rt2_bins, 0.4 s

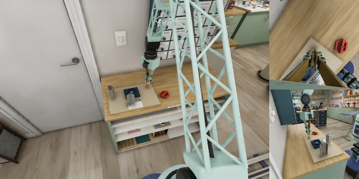R 784 -112 83, 0 0 -100, -87 -50 0, 2. Camera 58 190 793, 67 -17 -72, -25 -97 0

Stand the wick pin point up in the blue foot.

0 128 128 150 128 128 128 255
